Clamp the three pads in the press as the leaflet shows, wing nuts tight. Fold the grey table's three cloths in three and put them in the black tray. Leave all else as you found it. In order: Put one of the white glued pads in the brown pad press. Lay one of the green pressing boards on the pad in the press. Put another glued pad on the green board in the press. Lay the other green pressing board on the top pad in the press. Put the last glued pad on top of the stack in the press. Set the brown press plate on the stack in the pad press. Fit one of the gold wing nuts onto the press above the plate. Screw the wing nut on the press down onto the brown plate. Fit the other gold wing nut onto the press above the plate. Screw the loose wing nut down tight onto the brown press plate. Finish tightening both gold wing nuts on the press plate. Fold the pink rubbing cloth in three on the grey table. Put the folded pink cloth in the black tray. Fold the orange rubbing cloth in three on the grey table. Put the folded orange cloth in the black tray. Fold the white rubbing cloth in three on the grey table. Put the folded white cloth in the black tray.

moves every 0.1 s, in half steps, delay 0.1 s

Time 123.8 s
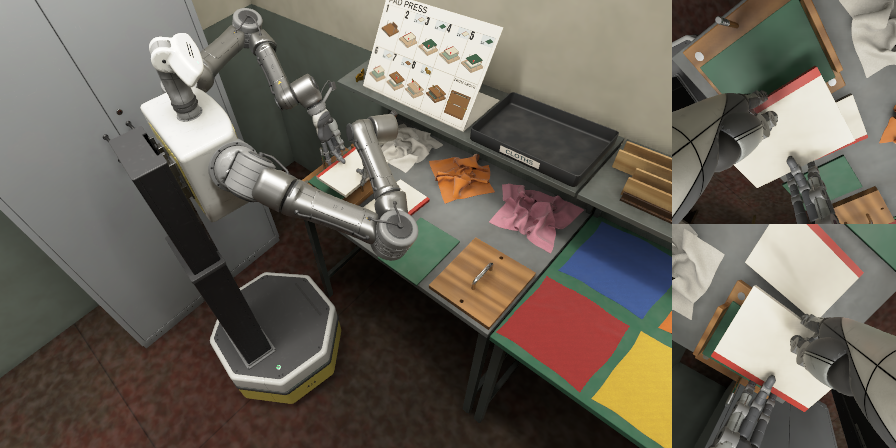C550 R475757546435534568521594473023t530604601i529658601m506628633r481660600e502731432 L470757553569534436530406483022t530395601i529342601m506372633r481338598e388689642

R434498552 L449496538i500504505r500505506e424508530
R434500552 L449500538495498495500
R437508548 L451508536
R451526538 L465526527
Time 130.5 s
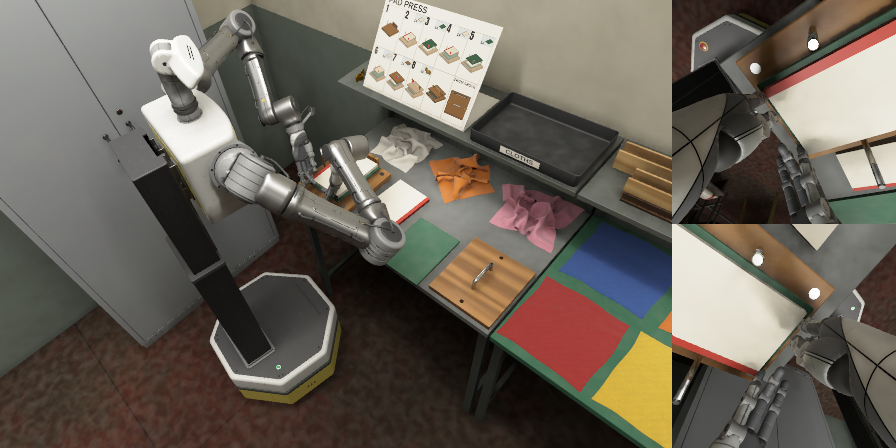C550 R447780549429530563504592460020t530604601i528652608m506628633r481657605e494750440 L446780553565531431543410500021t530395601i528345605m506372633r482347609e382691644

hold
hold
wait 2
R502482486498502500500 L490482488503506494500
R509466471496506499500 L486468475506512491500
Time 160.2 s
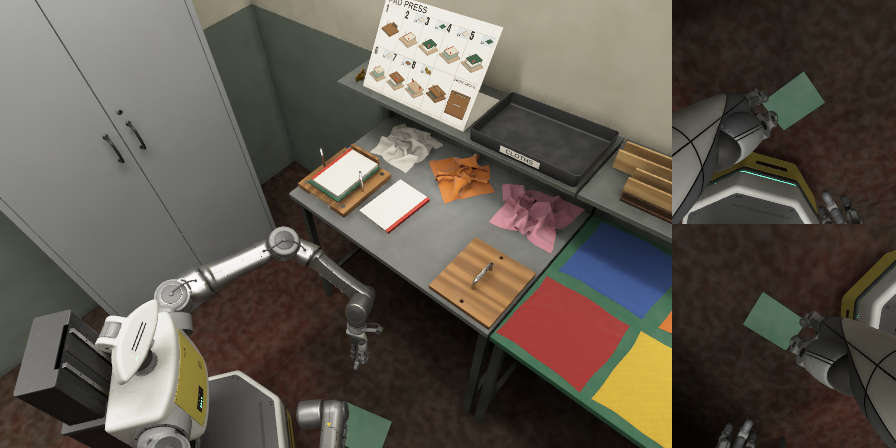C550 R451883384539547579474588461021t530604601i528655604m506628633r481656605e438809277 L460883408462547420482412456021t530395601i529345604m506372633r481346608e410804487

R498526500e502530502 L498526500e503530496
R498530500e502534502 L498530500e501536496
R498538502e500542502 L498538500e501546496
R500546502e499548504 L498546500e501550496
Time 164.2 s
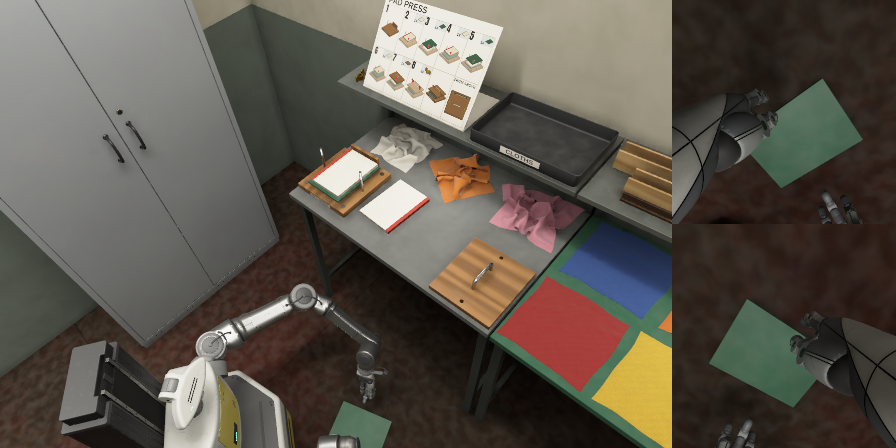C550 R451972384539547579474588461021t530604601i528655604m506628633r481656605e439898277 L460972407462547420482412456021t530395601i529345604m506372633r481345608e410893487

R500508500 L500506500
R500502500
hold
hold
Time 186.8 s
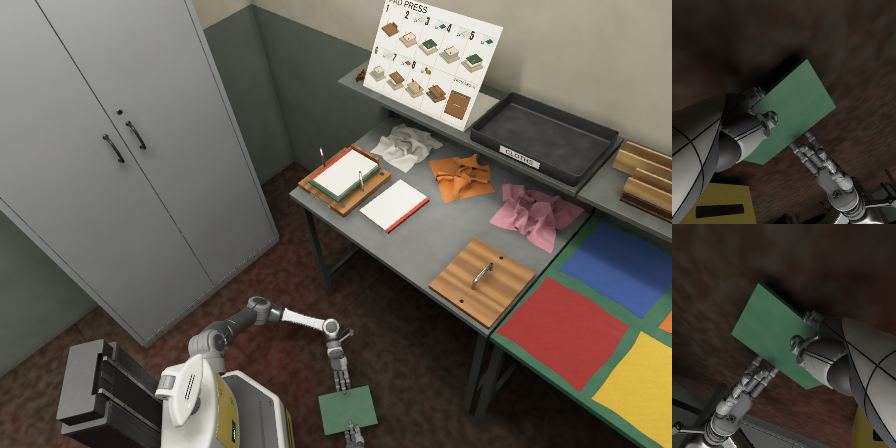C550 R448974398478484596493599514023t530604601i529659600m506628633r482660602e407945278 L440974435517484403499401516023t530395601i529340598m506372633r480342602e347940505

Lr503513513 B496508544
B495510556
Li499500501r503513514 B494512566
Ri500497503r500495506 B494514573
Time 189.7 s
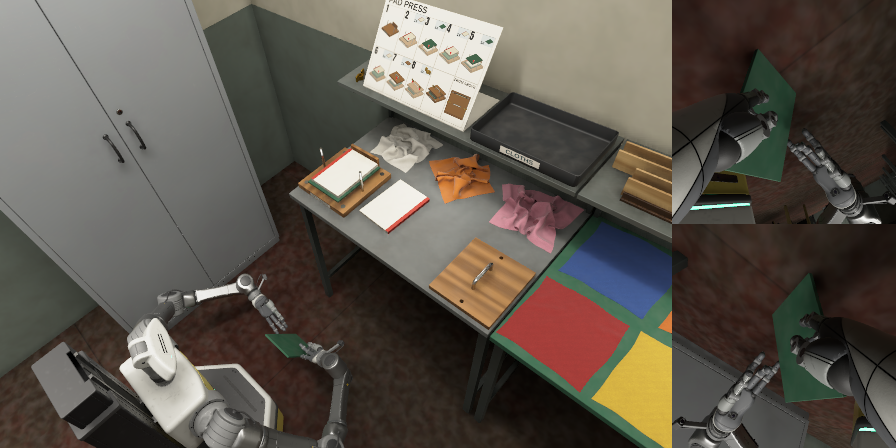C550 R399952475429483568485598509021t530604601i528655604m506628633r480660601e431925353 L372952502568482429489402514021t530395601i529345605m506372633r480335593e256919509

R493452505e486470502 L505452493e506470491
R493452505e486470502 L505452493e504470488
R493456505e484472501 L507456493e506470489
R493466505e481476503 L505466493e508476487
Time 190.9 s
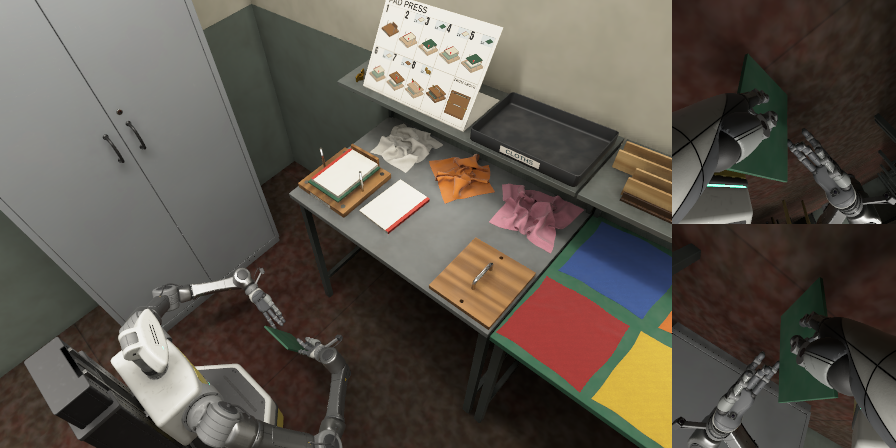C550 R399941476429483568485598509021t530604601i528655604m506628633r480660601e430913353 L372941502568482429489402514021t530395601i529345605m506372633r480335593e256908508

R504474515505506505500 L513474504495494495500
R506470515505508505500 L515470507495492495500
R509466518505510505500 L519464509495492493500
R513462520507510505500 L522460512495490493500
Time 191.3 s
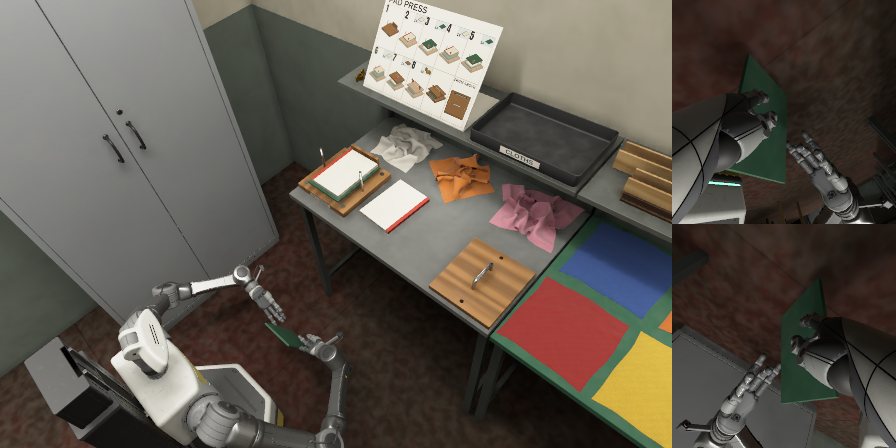C550 R401937478432483571486598510021t530604601i528655604m506628633r481660601e432911353 L375937505570482431489402514021t530395601i529345605m506372633r480335593e256906510

R514458523507510505500 L522458514495490495500
R512456522505510505500 L522456514495490495500
R512458522505510505500 L524456514495490493500
R514458523505510505500 L524456514495488493500
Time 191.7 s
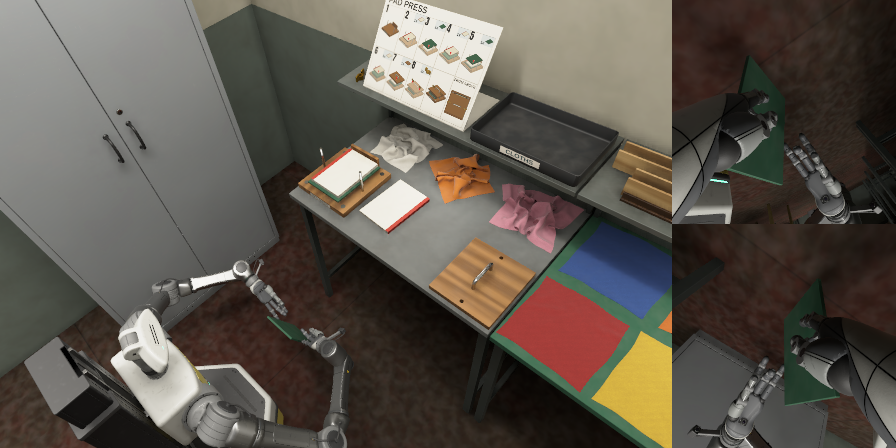C550 R406929482436483575487598511021t530604601i528655604m506628633r481660601e435908355 L378929509574483435488402512021t530395601i529345605m506372633r481335593e257903513

R514456523507510505500 L522456514493488495500
R513456520507510505500 L522456514493490495500
R513458520505512507500 L524456514495490493500
R514456523505512507500 L524454514495490493500
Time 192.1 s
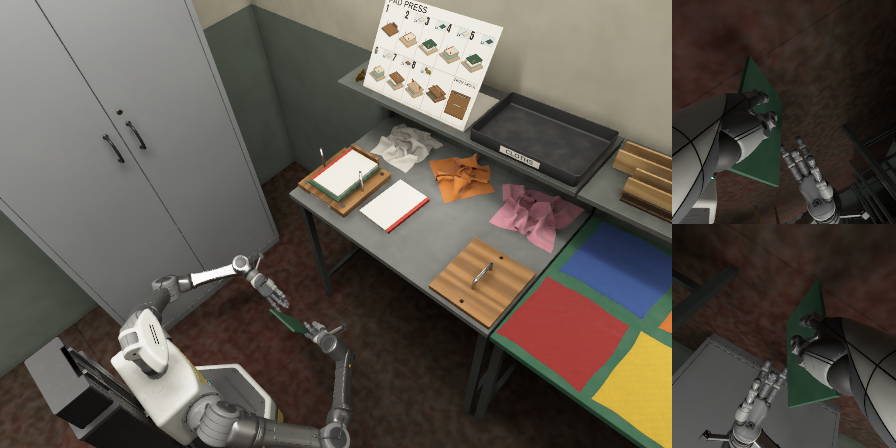C550 R410921485440483578487598512021t530604601i528655604m506628633r482660601e439904356 L382922514578482440487402512021t530395601i529345605m506372633r481335593e258900515

R514456523505510505500 L522454514495490493500
R514456523507510505500 L522454514495490493500
R512458522507510505500 L522456514493488495500
R512456522505512505500 L524456514493488495500
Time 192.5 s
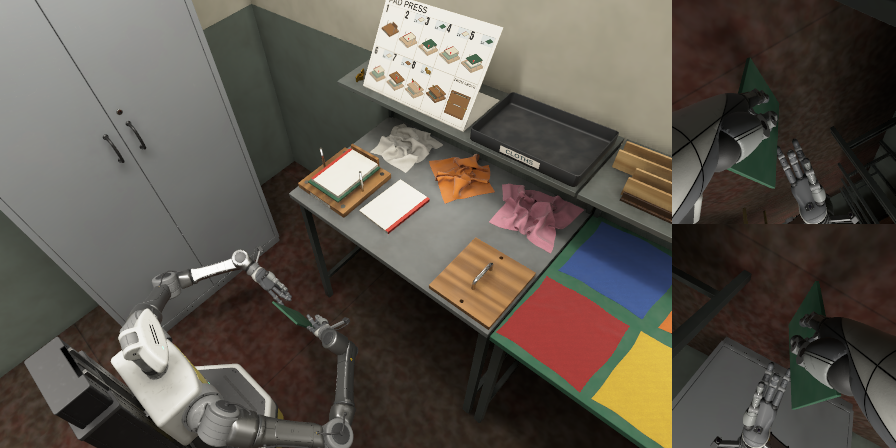C550 R415914489445483582488598513021t530604601i528655604m506628633r483660601e442900358 L386914518581482444486402511021t530395601i529345605m506372633r482334593e259897518

R512458522505510505500 L524458514495490493500
R511460520507510505500 L520460512495490493500
R509464520507510505500 L519464509
R507466517505508505500 L519466507495492493500
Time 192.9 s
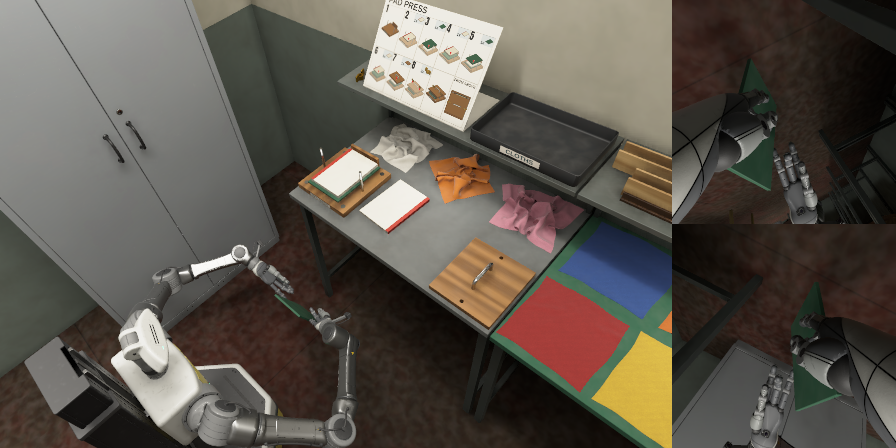C550 R418907493450483585489598514021t530604601i528655604m506628633r484660601e445895360 L389907522584482449485402509021t530395601i529345605m506372633r483334593e261893520

R506472515505506505500 L517470505493492495500
R504476513505506505500 L516472503493492495500
R502478512507506505500 L514476500
R500480512507506507500 L510482500495496493500
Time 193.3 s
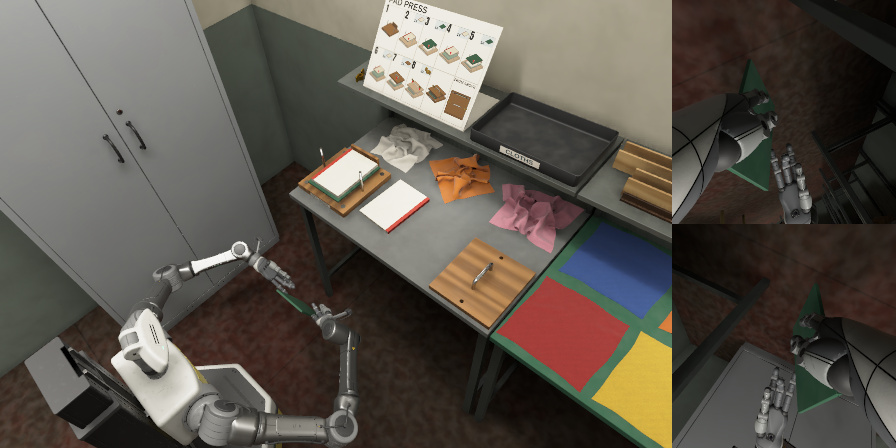C550 R421903494452483586490599514021t530604601i528655604m506628633r484660601e446893362 L391903525586482452485402509021t530395601i529345605m506372633r483334593e262891521

L509488497
hold
R493494505505502505500
hold
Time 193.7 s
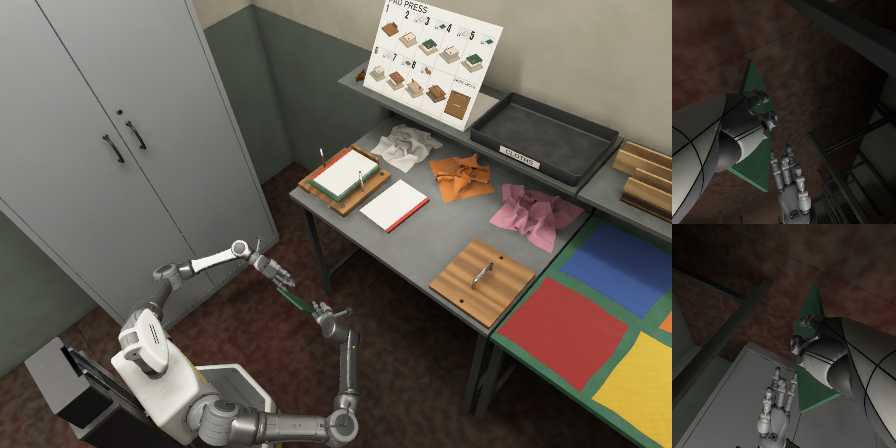C550 R421902495453483587490598514021t530604601i528655604m506628633r484660601e447892362 L391901525586482452485402509021t530395601i529345605m506372633r484334593e262891522

hold
hold
R493492505 L505490493
R493486505e489508502 L505484493e503504492
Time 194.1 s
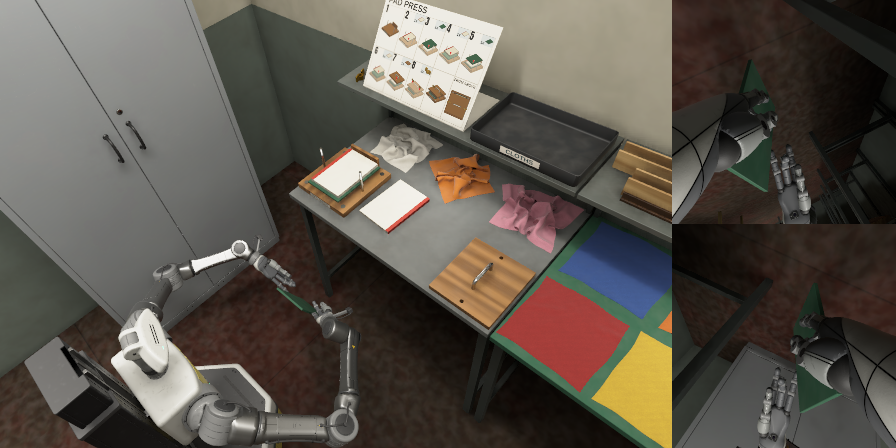C550 R421901495453483587490598514021t530604601i528655604m506628633r484660601e447891362 L391901525586482452485402509021t530395601i529345605m506372633r484334593e262891522

R493478505e489500502 L505476493e503496492
R491472503e489492502 L505470493e506490491
R491466505e489488502 L505466493e506486491
R493458505e489480504 L505458493e506478491
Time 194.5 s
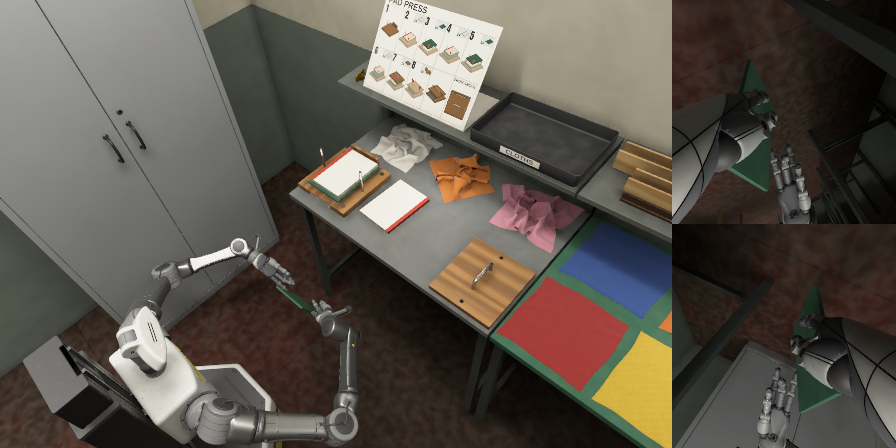C550 R421897495453483587490598514021t530604601i528655604m506628633r484660601e447887362 L391896525586482452485402509021t530395601i529345605m506372633r484334593e262886522

R493452505e489476504 L505452493e505472493
R493448505e491472503 L506446491e505470493
R493442505e493468503 L505442493e505468495
R493442505e493468503 L505440493e505466495
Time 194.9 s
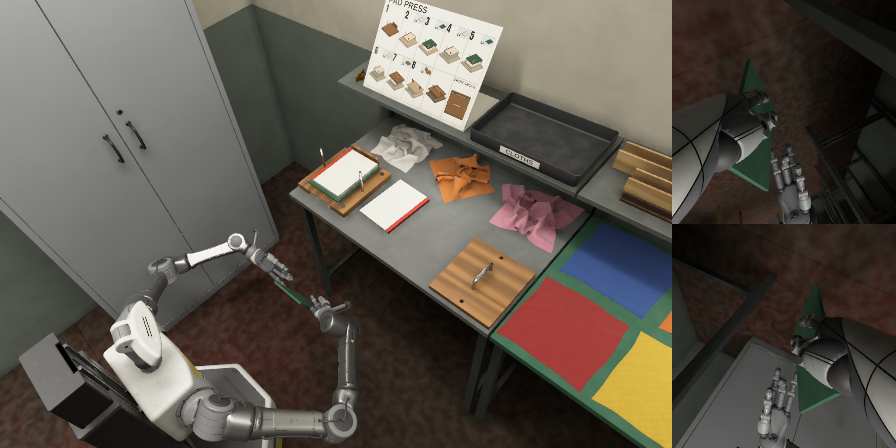C550 R422887495453483587490598514021t530604601i528655604m506628633r484660601e447877362 L391887525586482452485402509021t530395601i529345605m506372633r484334593e262876522

R491448505e491472503 L507446493e505470493
R491450503e491474503 L507450493e505472493
R493454505e489476502 L505454493e505474493
R493452505e489476504 L505452493e503474492
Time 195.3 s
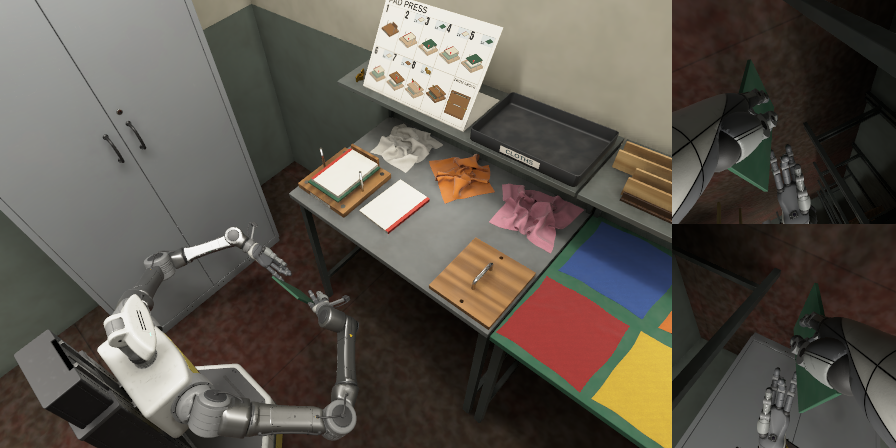C550 R421877495453483587490599514021t530604601i528655604m506628633r484660601e447868362 L391877525586482452485402509021t530395601i529345605m506372633r484334593e262867523

R493452505e489476504 L505452493e505474493
R493454505e489476504 L505452493e505474493
R493456505e489476504 L505454493e506476491
R493452505e489474502 L505452493e506474491
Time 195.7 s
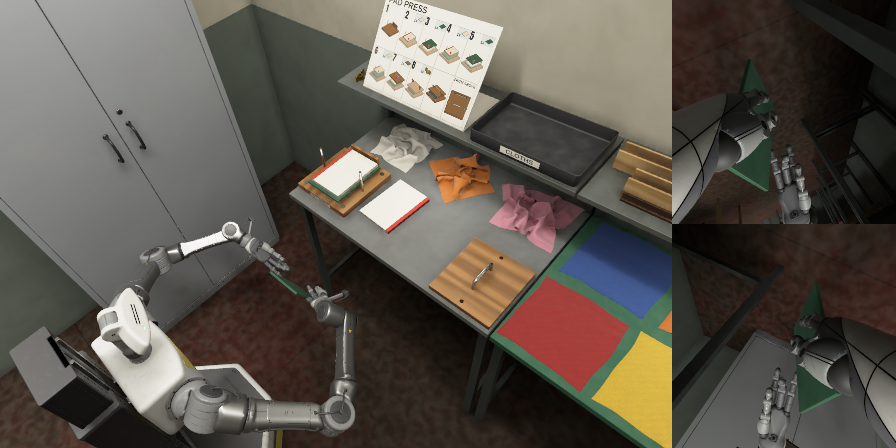C550 R421870495453483587490598514021t530604601i528655604m506628633r485660601e447861362 L391869525586482452485402509021t530395601i529345605m506372633r484334593e262860523

R493448503e491472503 L505448493e505470493
R493450503e491472505 L505450493e505470493
R493454505e489474504 L505452493e505472493
R493450505e489474504 L505450493e505472493
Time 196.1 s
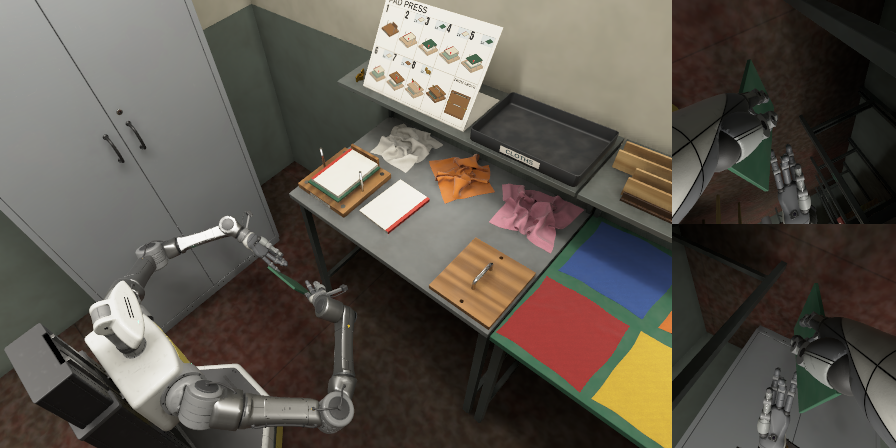C550 R422860495453483587490598514021t530604601i528655604m506628633r485660601e447850362 L391859525586482452485402509021t530395601i529345605m506372633r484334593e262849522

R493450505e491474505 L505450493e505472493
R491452505e491474505 L505452493e505474493
R493458505e489478504 L507456493e508476491
R493454503e489476504 L507452493e507474493
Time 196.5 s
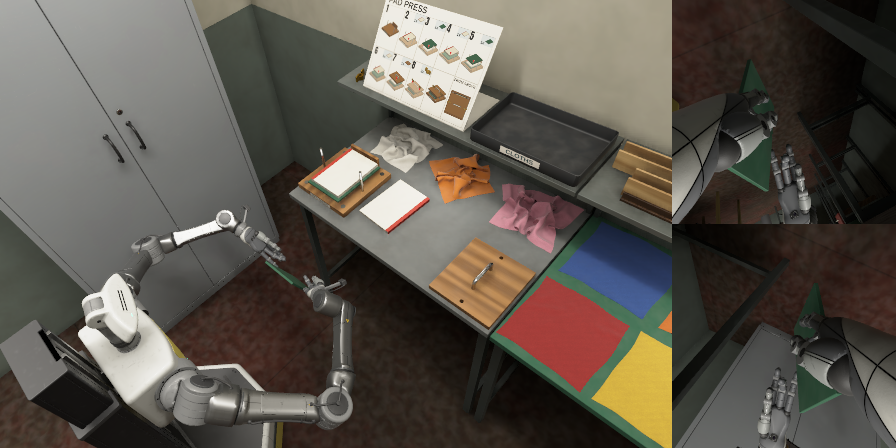C550 R421851495453483587490598514021t530604601i528655604m506628633r485660601e447841362 L391851525586482452485402509021t530395601i529345605m506372633r484334593e262840522

R493452503e489474502 L506450491e505474493
R493450505e489474504 L506450491e505472493
R493454505e489476504 L505454493e506474491
R493452505e489474504 L505452493e505472493
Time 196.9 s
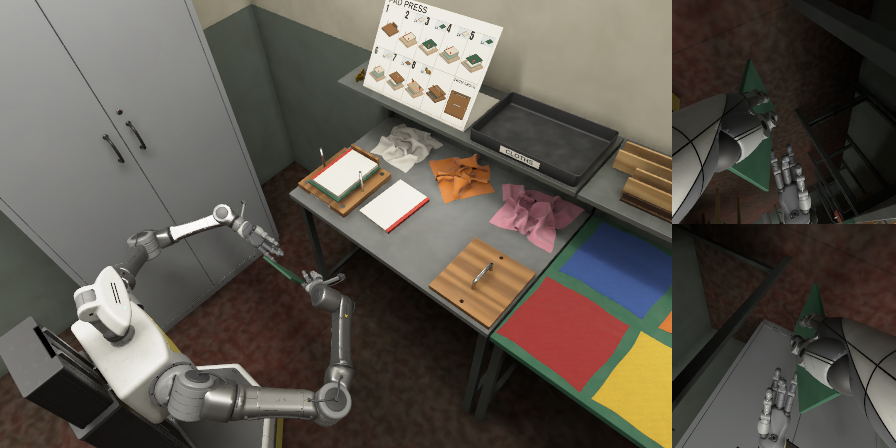C550 R422842495453483587490599514021t530604601i528655604m506628633r485660601e447832362 L391842525586482452485402509021t530395601i529345605m506372633r484334593e262832522

R491452503e489474504 L505452493e505472493
R491448503e491472505 L505448493e505472493
R493452505e489474504 L505452493e507474493
R493452505e489474504 L505450493e505472493
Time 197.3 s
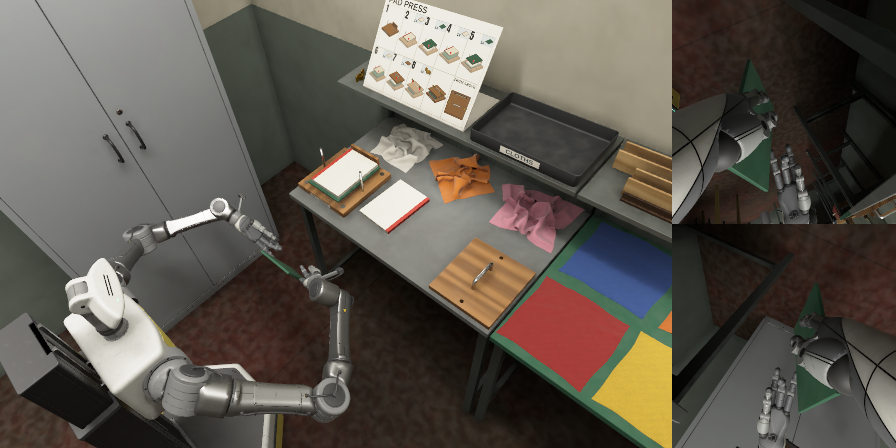C550 R421833495453483587490598514021t530604601i528655604m506628633r485660601e447823362 L391833525586482452485402509021t530395601i529345605m506372633r484334593e262823522

R493452505e489474504 L505450493e505472493
R493450503e489474504 L505450493e507472493
R493452503e489474504 L506452491e508474491
R493452505e489474504 L506450491e508472491
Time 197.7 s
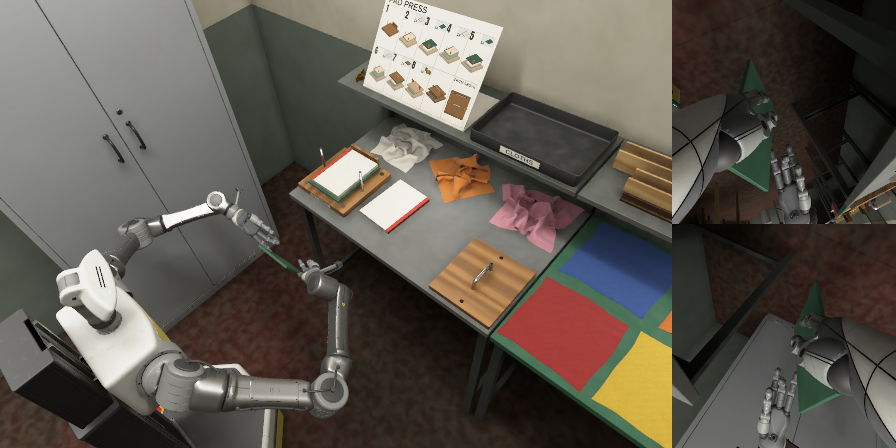C550 R421824495453483587490598514021t530604601i528655604m506628633r485660601e447814362 L391824525586482452485402509021t530395601i529345605m506372633r484334593e262814522

R493450505e491472505 L505450493e505470493
R491450505e491474505 L505450493e507472493
R491452503e489476504 L505452493e507474493
R493454503e489476504 L506452491e508474491
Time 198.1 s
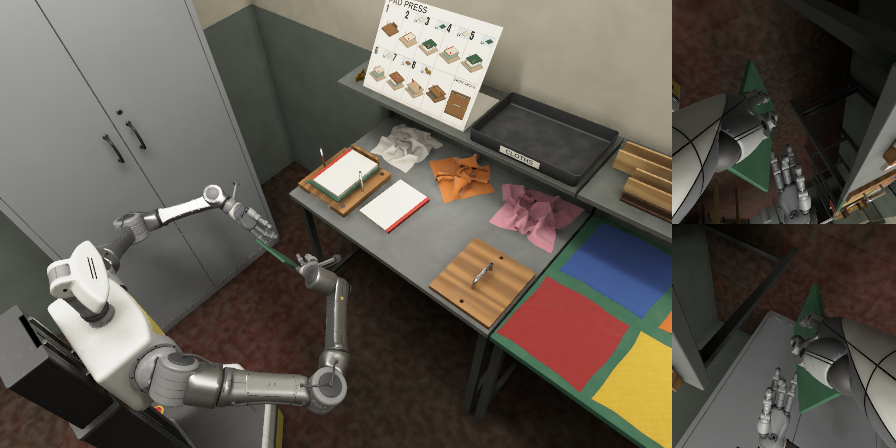C550 R421815495453483587490599514021t530604601i528655604m506628633r485660601e447805362 L391815525586482452485402509021t530395601i529345605m506372633r484335593e262804522

R493452505e489474504 L505450493e507472493
R493452505e491474505 L505450493e507472493
R493454505e489476504 L505454493e507474493
R493460503e487480504 L506462491e508478489
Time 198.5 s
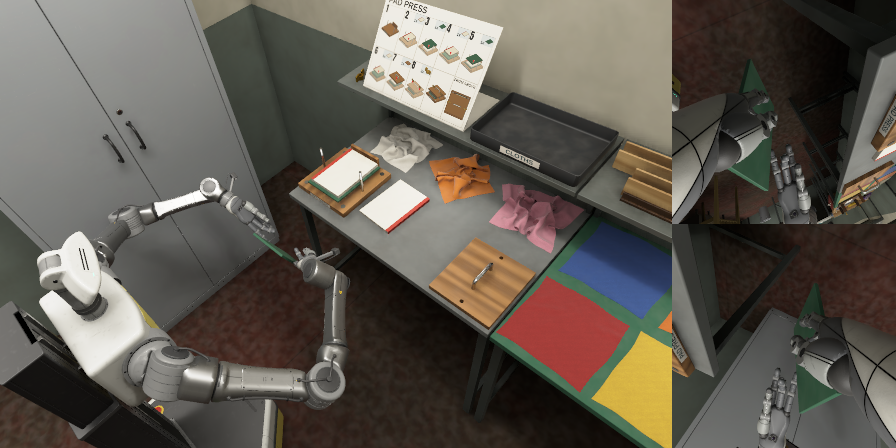C550 R422806495453483587490598514021t530604601i528655604m506628633r485660601e447796362 L391806525586482452485402509021t530395601i529345605m506372633r484334593e262796522

R491468503e485486504 L506468491e508484489
R491476503e487496504 L505476493e508494491
R491484505e489506506 L505484493e507504493
R493490505e489512506 L505490493
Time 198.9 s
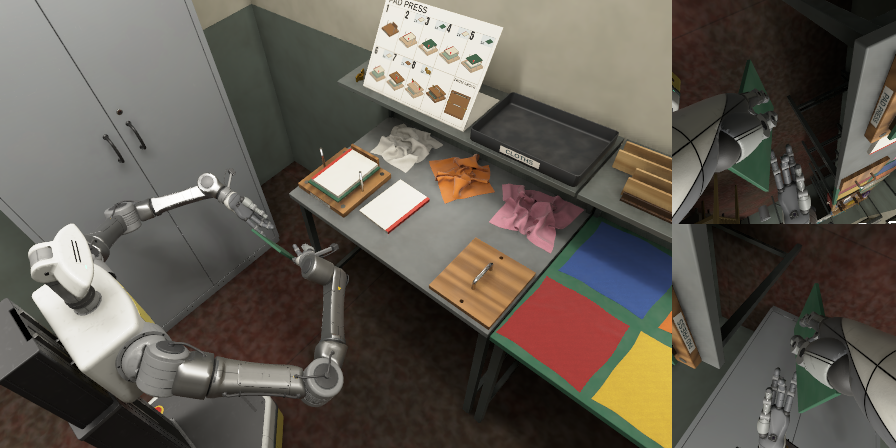C550 R421802495453483587490598514021t530604601i528655604m506628633r485660601e447792362 L391802525586482452485402509021t530395601i529345605m506372633r484334593e262791522

hold
hold
hold
hold
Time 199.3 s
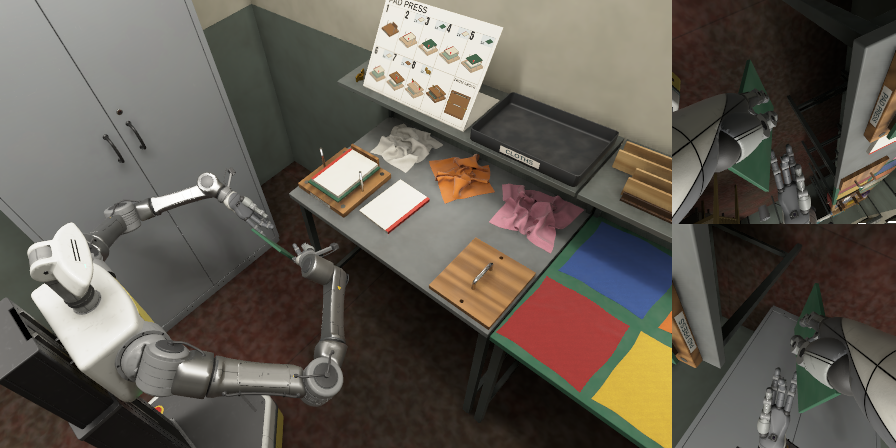C550 R422802495453483587490598514021t530604601i528655604m506628633r485660601e446791362 L391802525586482452484402509021t530395601i529345605m506372633r484335593e262790522

R491490503 L506488491
R491482503e491504505 L506480491e507504493
R493472505e491494507 L506470491e507492493
R493462505e489484506 L505462493e508482491
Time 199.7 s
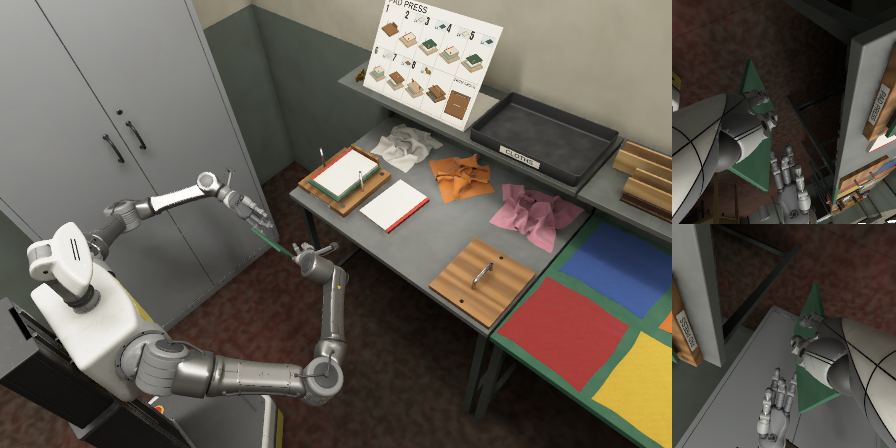C550 R421800495453483587490598514021t530604601i528655604m506628633r485660601e447790362 L392800525586482452485402509021t530395601i529345605m506372633r484334593e262790522

R491454503e489478506 L505456493e508476491
R491446503e491472505 L505448493e507470493
R491442503e493468507 L504440490e505468495
R493442505e493470507 L504440490e505468495
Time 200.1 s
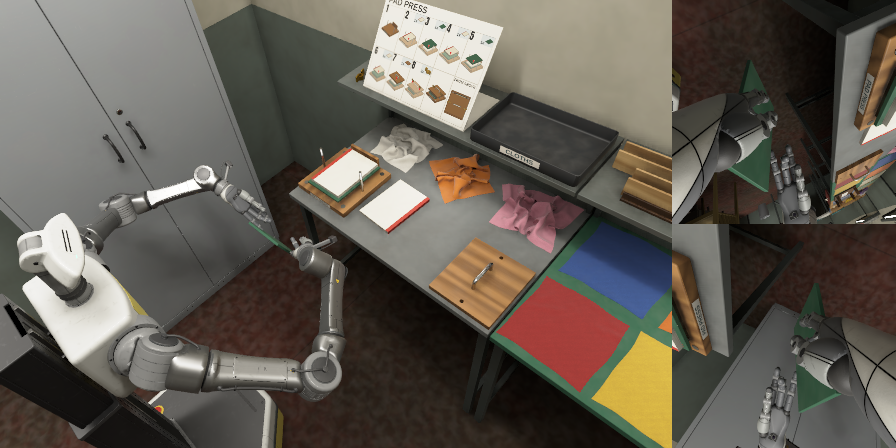C550 R421790495453483587490598514021t530604601i528655604m506628633r485660601e447780362 L391789525586482452485402509021t530395601i529345605m506372633r484334593e262779522

R493448505e491472507 L505448493e507470493
R493450505e491472507 L505450493e507470493
R493450503e491472505 L505448493e507470493
R491452503e489474504 L506450491e507472493
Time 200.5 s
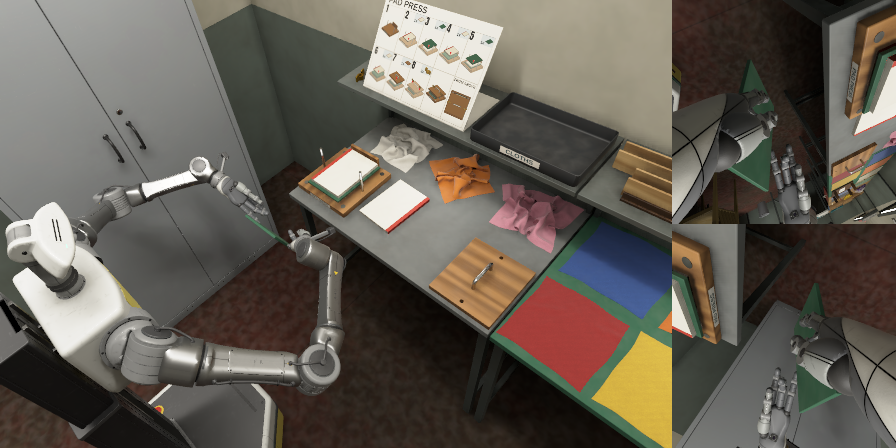C550 R422780495453483587490598514021t530604601i528655604m506628633r484660601e447770362 L391780526586482452485402509021t530395601i529345605m506372633r484335593e262769522

R491452503e489474504 L506450491e507472493
R493450503e491474507 L506450491e507472493
R493450505e491474507 L505450493e507474493
R493454505e489476506 L505454493e508476491
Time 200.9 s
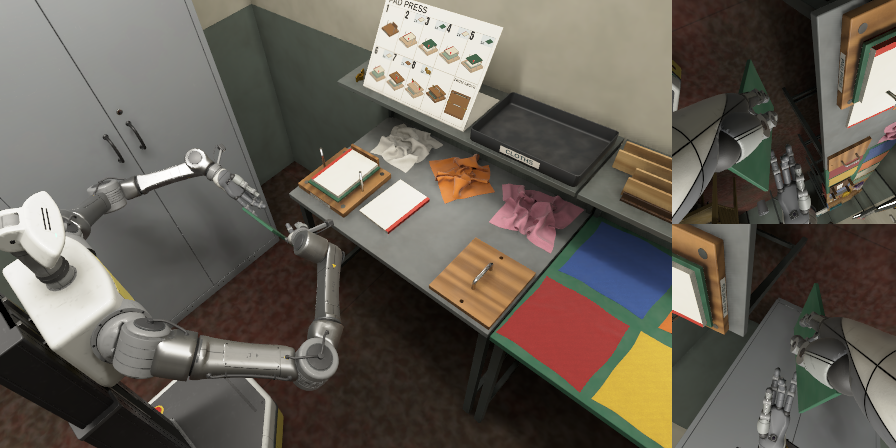C550 R421771495453483587490598514021t530604601i528655604m506628633r485660601e447761362 L391771525586482452485402509021t530395601i529345605m506372633r484334593e262761522

R493452503e489474506 L506450491e508472491
R493452503e489474504 L506450491e508472491
R491450503e491474507 L506450491e507470493
R491452503e489476506 L505452493e507474493
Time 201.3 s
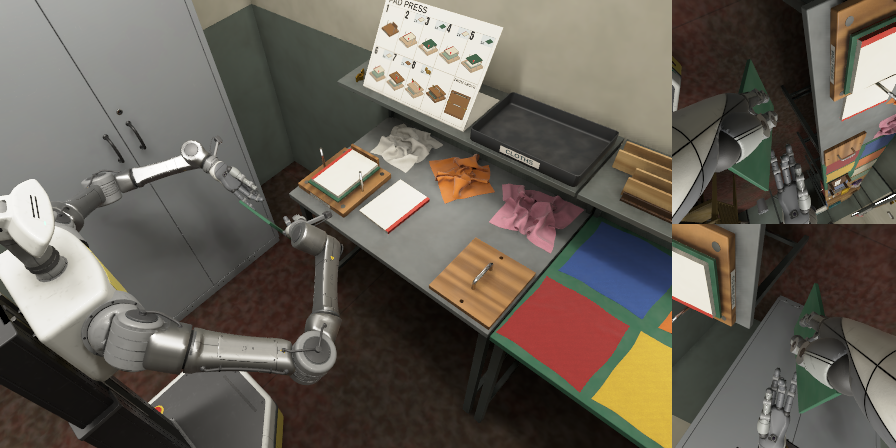C550 R421762495453483587490598514021t530604601i528655604m506628633r485660601e447752362 L392762525586482452485402509021t530395601i529345605m506372633r484334593e262751522

R493450503e491474507 L505450493e507474493
R493454505e489476506 L506454491e508476491
R493454505e489474506 L504454490e507474493
R491454503e489476506 L504452490e507472493
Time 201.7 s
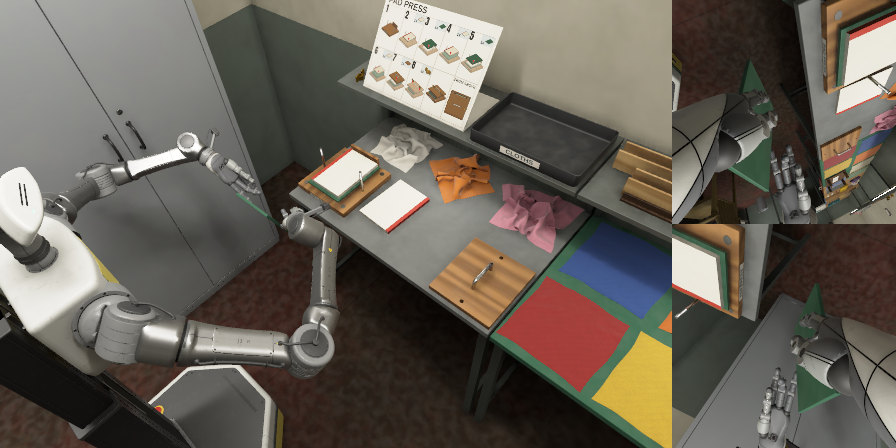C550 R421753495453483587490599514021t530604601i528655604m506628633r485660601e447743362 L391753525586482452485402509021t530395601i529345605m506372633r484334593e262743522

R491450503e491474505 L506450491e507472493
R493452503e489476506 L506452491e509474493
R493450503e491474507 L505450493e509474493
R493454503e489476506 L505452493e508474491
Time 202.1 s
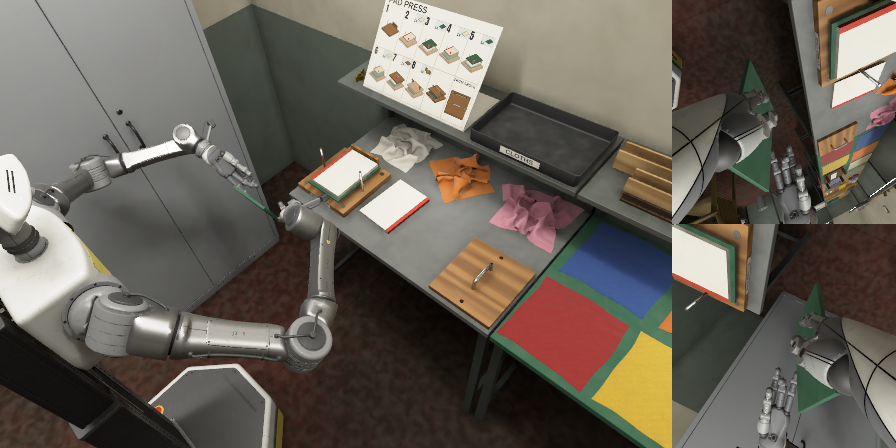C550 R421744495453483587490599514021t530604601i528655604m506628633r485660601e447735362 L391744525586482452485402509021t530395601i529345605m506372633r484335593e262734522

R493452503e489474506 L506452491e507472493
R493454503e489476506 L506454491e508474491
R491458503e487478506 L506458491e508476491
R491468505e485486506 L504466490e508482489
